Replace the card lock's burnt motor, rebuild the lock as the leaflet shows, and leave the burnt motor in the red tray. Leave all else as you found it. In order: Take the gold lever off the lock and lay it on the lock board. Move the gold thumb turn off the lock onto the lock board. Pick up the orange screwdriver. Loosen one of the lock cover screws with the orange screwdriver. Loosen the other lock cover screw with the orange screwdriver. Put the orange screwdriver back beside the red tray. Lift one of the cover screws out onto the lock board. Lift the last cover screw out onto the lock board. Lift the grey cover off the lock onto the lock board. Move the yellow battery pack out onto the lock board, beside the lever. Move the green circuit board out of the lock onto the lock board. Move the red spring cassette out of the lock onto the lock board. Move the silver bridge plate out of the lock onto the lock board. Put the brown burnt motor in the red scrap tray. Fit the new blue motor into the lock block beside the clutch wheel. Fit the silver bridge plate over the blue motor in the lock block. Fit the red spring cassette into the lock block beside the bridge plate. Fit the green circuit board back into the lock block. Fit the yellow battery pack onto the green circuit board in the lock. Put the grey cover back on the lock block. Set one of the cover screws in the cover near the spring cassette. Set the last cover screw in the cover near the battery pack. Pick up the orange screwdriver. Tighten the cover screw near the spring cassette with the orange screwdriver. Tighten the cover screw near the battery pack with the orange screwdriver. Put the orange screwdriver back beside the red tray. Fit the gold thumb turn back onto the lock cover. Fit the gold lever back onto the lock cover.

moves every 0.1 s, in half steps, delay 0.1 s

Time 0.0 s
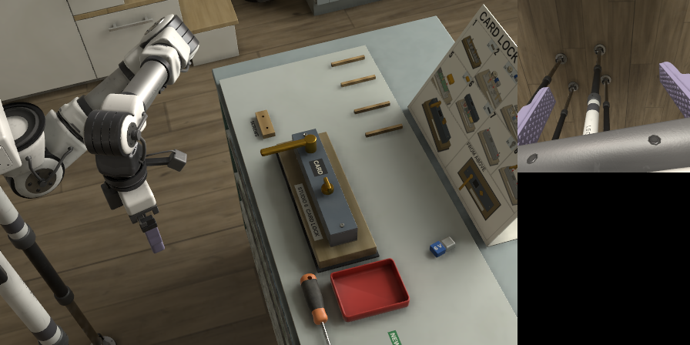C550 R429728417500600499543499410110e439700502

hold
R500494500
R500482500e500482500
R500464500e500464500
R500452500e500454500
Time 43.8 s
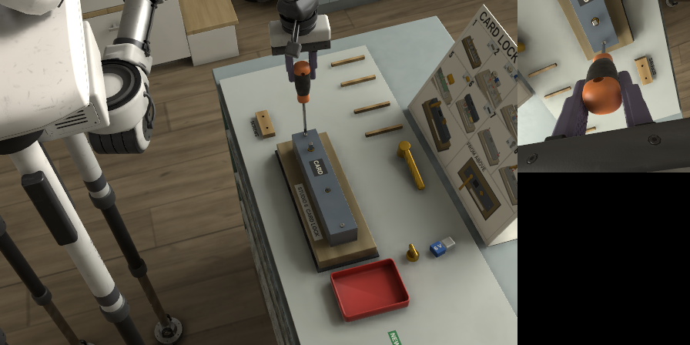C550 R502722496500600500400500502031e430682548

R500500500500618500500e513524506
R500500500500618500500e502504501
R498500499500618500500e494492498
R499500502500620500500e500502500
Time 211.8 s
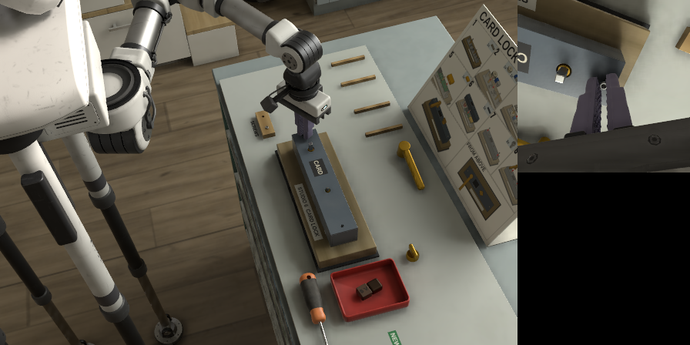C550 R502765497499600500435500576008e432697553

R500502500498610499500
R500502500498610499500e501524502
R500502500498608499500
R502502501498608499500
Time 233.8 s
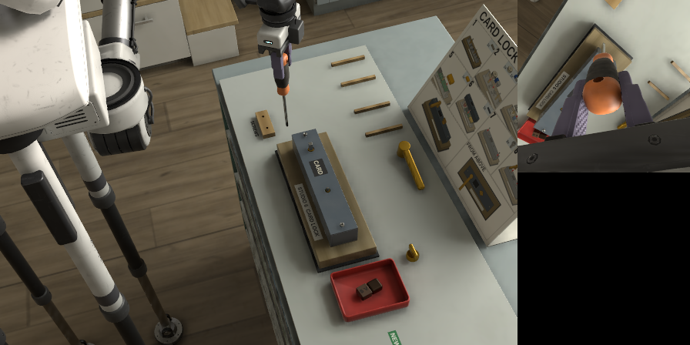C550 R494723503500600500519500598031e417678548

R519488483500388500500e534502499
R519488483500386500500e530500496
R519490483500386500500e526494495
R517492482502388501500e528496495
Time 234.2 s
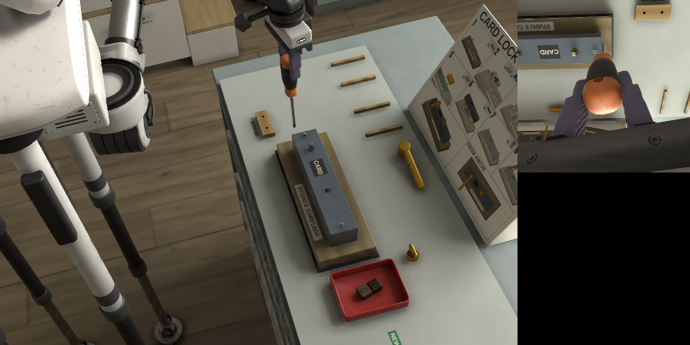C550 R497721500500600499449500586031e422678548

R519496485502390499500e530502498
R519500485502396499500e524496494
R514500487500414500500e523504498
R509500490500438500500e516506500
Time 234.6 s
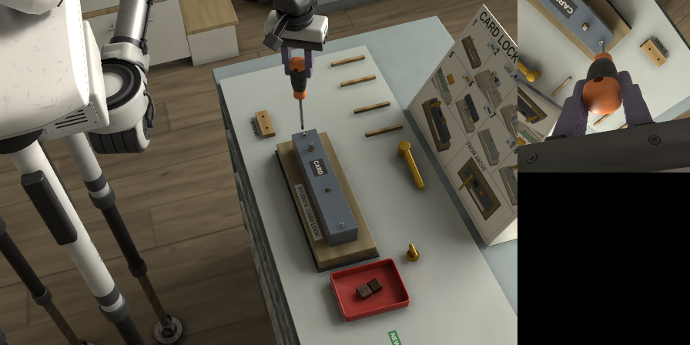C550 R501720496500600500403500523031e427677546

R505500495500466500500e508502500
hold
hold
hold
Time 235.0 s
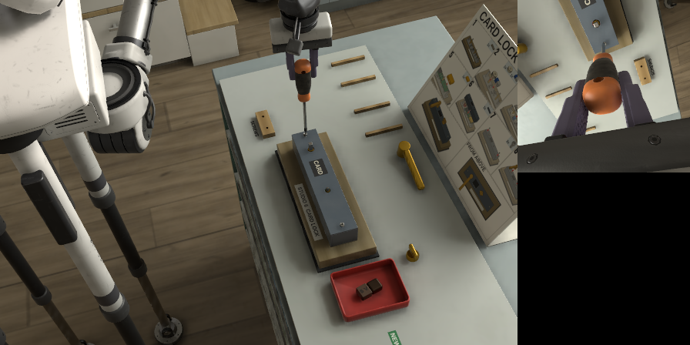C550 R502720495500600500400500493031e430678546

R499500502
R498504506
R498508508502498501500
R499508504
R500508500
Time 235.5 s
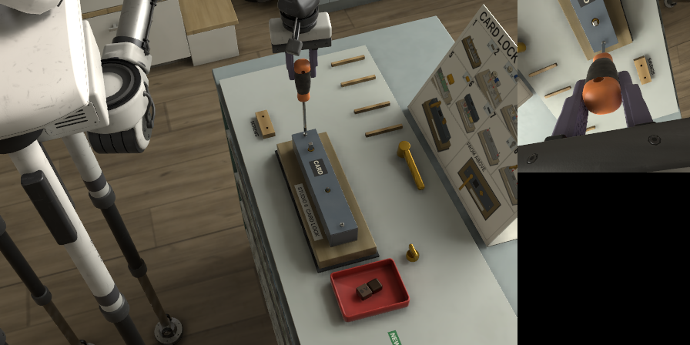C550 R502721496500600501400500492031e429678547

R498510499
R498510499
R500510500
R500508500
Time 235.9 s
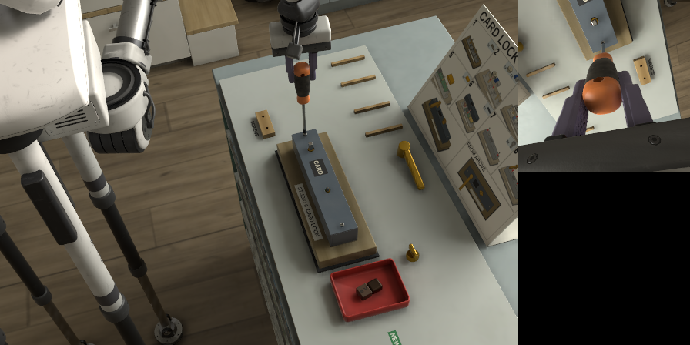C550 R502723496500600501400500492031e429679547

R500500500500500500500
hold
hold
hold
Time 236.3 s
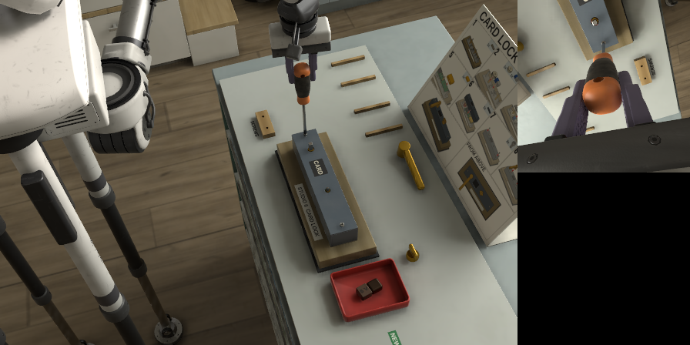C550 R502723496500600501400500492031e429679547

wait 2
R500502500
R500504500500508500500
R500504500500550500500
R500504500500594500500
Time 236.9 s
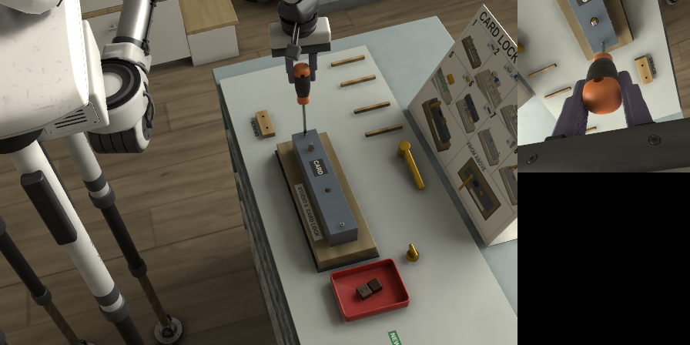C550 R502723496500600501400500507031e430680548

R500504500498616501500
R500504500498620501500e509534511
R500504500498620499500e497508503
R500506500498620499500e497510503
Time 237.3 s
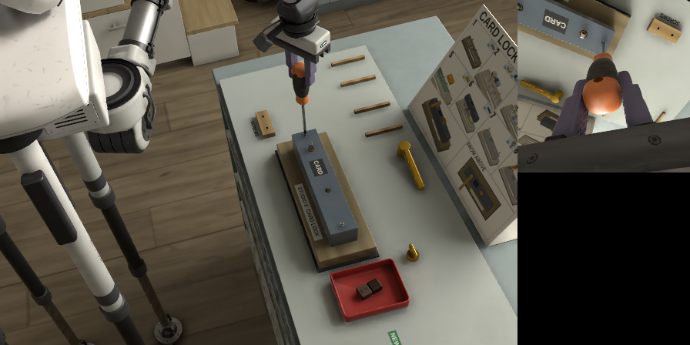C550 R502723496501600501440500580031e432686550

R500506500498620499500e497508503
R502504501498620501500e496500501
R502504501498620501500e501508502
R500504500498622499500e499508502
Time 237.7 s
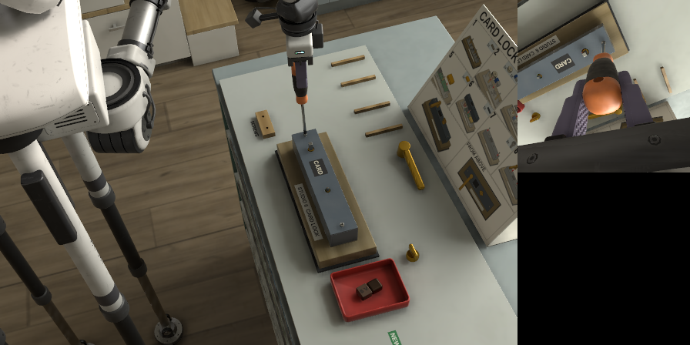C550 R502723497501600500523500597031e432687550

R500504500498622499500e496502501
R500504500498620499500e498504501
R502504499498620501500e500498500
R502504499498620501500e504504501
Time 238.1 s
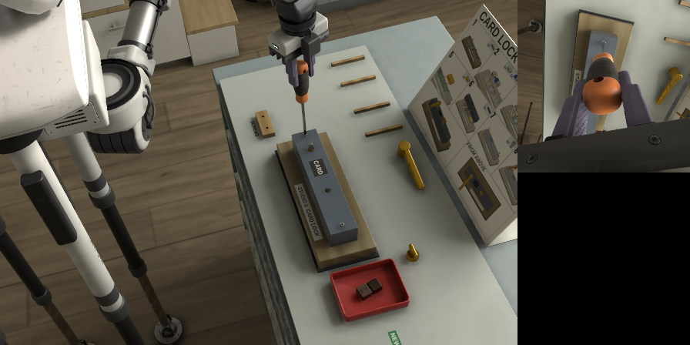C550 R502723497501600499590500544031e432687550

R502504499498620501500e504506501
R501504498498622501500e500500500
R501504498498622501500e504506501
R501504498498620499500e504506501
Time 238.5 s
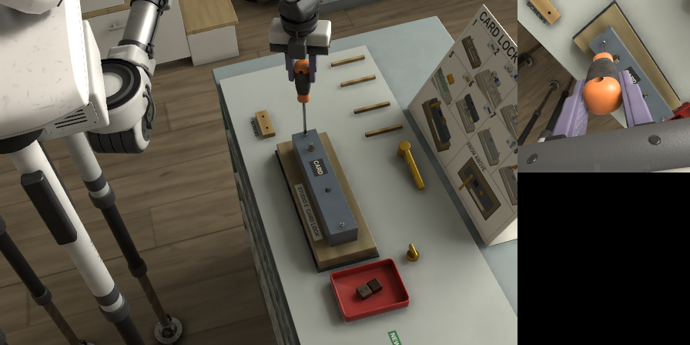C550 R502723497500600500591500458031e432687550

R501504498498620501500e501496498
R501504498498620501500e504506501
R501504498498620501500e502504501
R501504498498612501500e508512502
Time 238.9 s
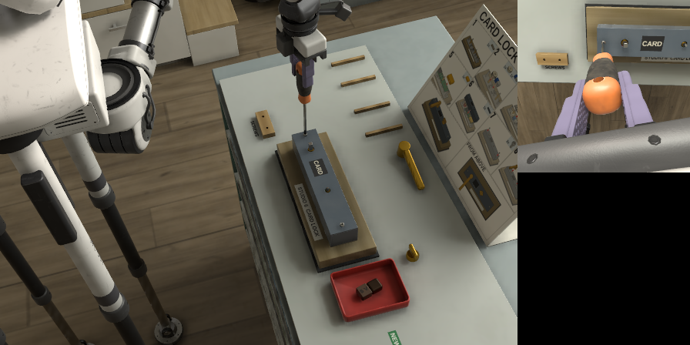C550 R502724496499600500526500403031e433687550

R501504498498572499500
R500502500498528499500
hold
hold
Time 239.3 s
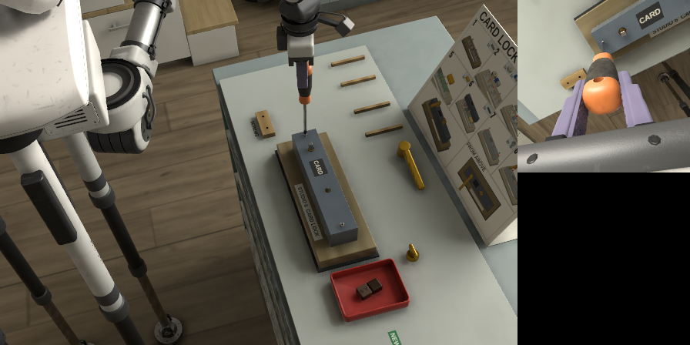C550 R502724497499600500494500400031e434689550

R501494498500500500500
R501488498500492500500
R500488500500452500500
R498494501500406500500e474452489
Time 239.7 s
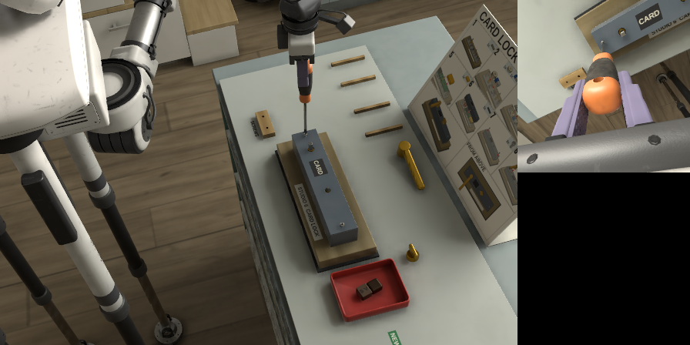C550 R502722496499600500508500400031e433687549

R499498502500384500500
R499500502501382498500e477460487
R499500502501382498500e485480494
R498500499500382500500e494496500
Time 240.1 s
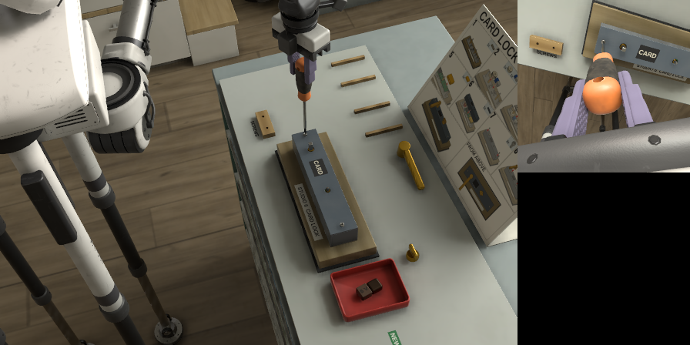C550 R502722497500600499581500441031e428678547

R498500499500380500500e499504502
R500500500500380500500e498502501
R500500500500382500500e496498499
R500498500501382498500e498502501
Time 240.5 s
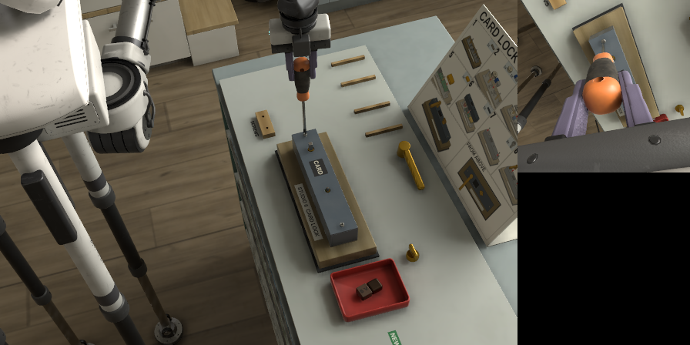C550 R502722496500600499597500525031e428678547

R498498499501380498500e498504501
R498500499500380500500e496496499
R500500500500380500500e501498498
R500500500502380501500e502500501
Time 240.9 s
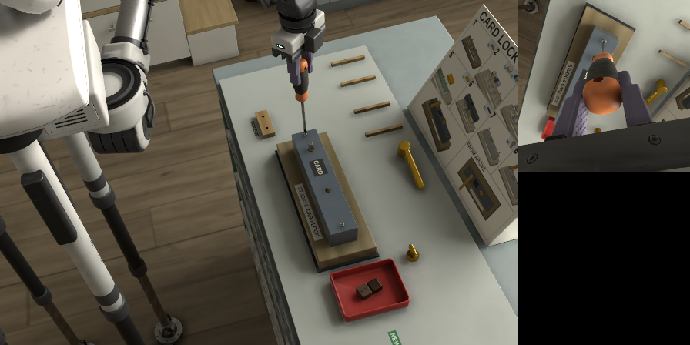C550 R502722496501600499552500585031e427678547

R500500500500380500500e501496498
R500500500500382500500e501498498
R500498500500382500500e506508502
R501498498502380499500e508508502
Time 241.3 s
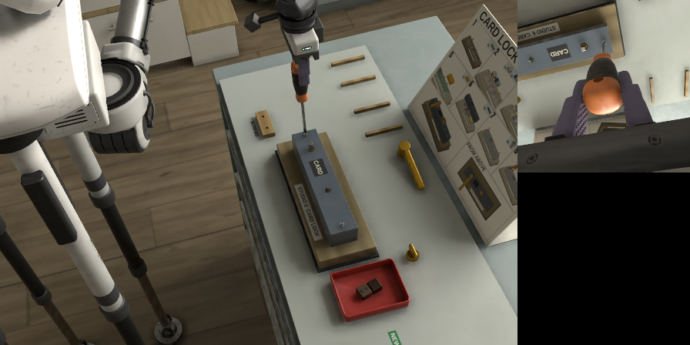C550 R502722496501600500457501590031e428679547

R501500498502380501500e503492497
R501500498500380500500e501492496
R500498500500380500500e506504502
R500502500500390500500e502498499
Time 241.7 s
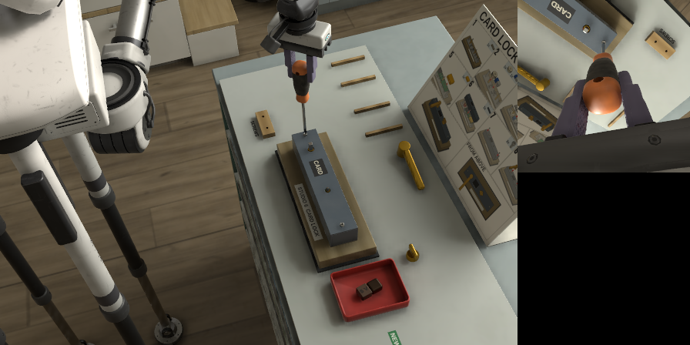C550 R502722496500600501403500524031e429678547

R500508500500430500500
R500514500502482501500
R500510500500544500500
R500504500500592500500
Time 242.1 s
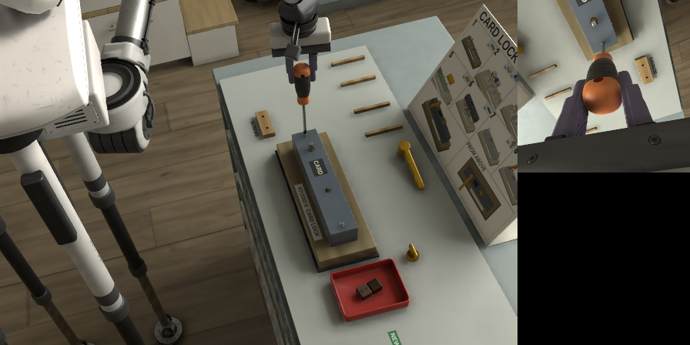C550 R502724496500600501400500507031e429679547

R500504500500616500500
R500504500498622499500e519550514
R500504500498622501500e506526508
R500504500498620501500e495504503
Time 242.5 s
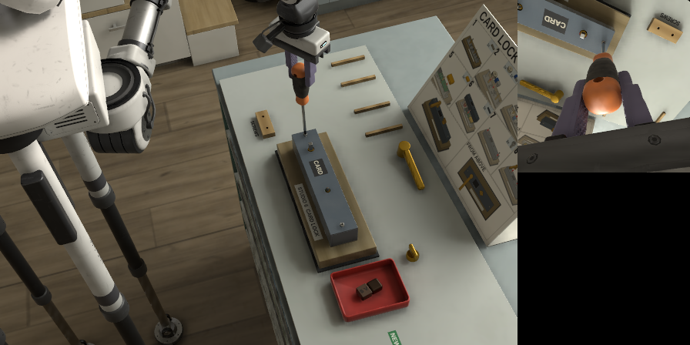C550 R502724496501600501440500580031e432687550

R500504500498620499500e497508503
R500504500498622499500e495506503
R500504500498622501500e498504501
R500504500498622501500e498504501
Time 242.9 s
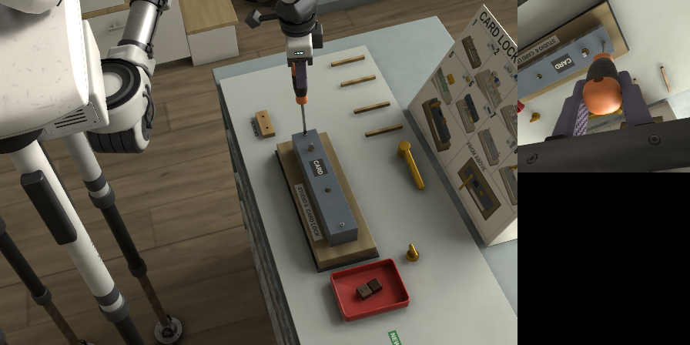C550 R502724497501600500523500597031e432687550

R500504500498622501500e498500501
R502504501498622501500e501506502
R502504499498622501500e504506501
R501504498499622502500e501496498
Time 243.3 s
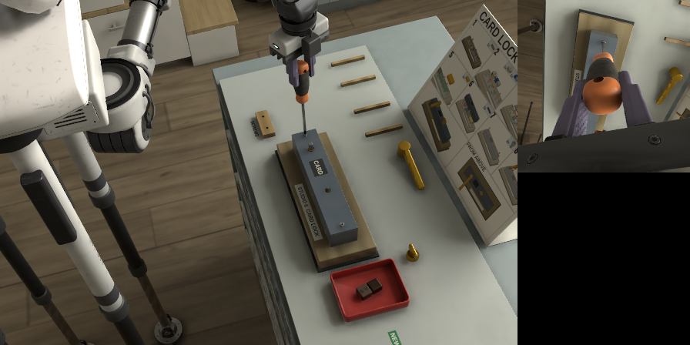C550 R502724497500600499590500544031e432688550

R501504498498622499500e502506501
R500504500498622501500e501508502
R502504501498622501500e502498499
R501504498499620502500e504502501
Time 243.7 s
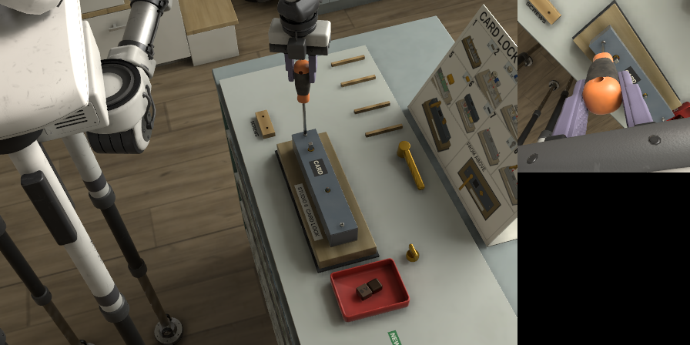C550 R502724497500600499591500458031e432687550

R501504498500620500500e504504501
R501504498498622501500e501496498
R501504498498622501500e502502501
R501504498498614501500e500498500
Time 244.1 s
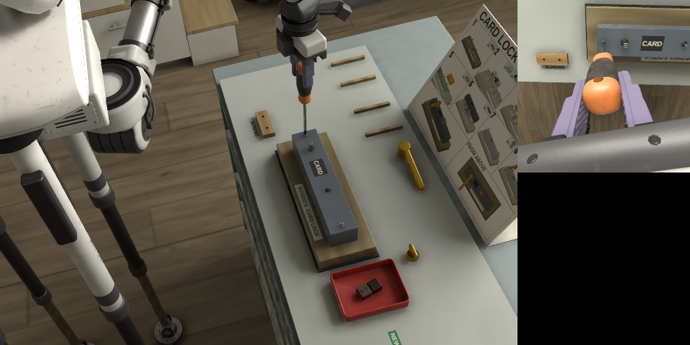C550 R502724496499600500526500403031e433687550

R500504500498572499500e494494498
R500504500498528499500
hold
hold
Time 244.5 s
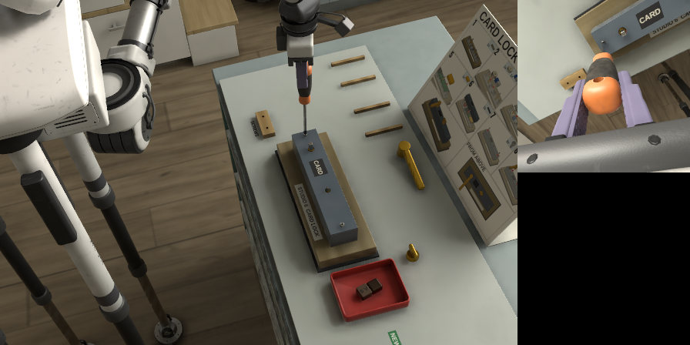C550 R502724496499600500494500400031e432686549

R501494498
R500488500500492500500
R500488500500452500500
R499494502500408500500e475450485
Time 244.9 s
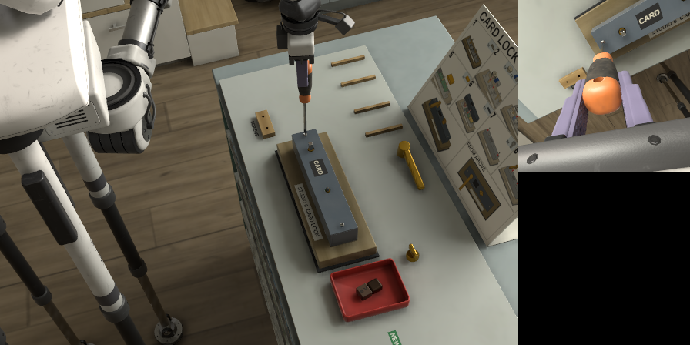C550 R502722496499600500508500400031e432684548

R499498502500386500500e480464490
R499498502501380498500e489484495
R500500500500380500500e494496500
R500500500500380500500e498504501
